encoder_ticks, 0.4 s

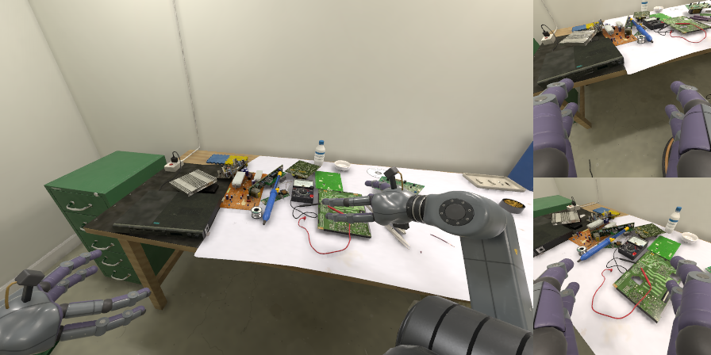R joints -29 10 76 140 -105 77 -119, 394 -529 194, 88 -11 -46, -9 -99 5, 151, tips 22 -87 176, 22 87 176, -22 87 176, -22 -87 176. L joints -3 36 5 127 -102 68 -133, 540 90 124, 46 -74 -48, -87 -47 -11, 151, tips 22 88 176, 22 -88 176, -22 -88 176, -22 88 176. Torso joints 434. Camera 125 -49 559, 72 -47 -51, -55 -84 0
1719,2161,2918,3636,852,2927,693,151,22,-87,176,22,87,176,-22,87,176,-22,-87,176,2009,2459,2099,3491,884,2819,533,151,22,88,176,22,-88,176,-22,-88,176,-22,88,176,434

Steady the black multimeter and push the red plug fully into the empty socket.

1721,2171,2925,3637,855,2934,702,151,22,-87,176,22,87,176,-22,87,176,-22,-87,176,2018,2461,2100,3492,886,2824,542,151,22,88,176,22,-88,176,-22,-88,176,-22,88,176,391
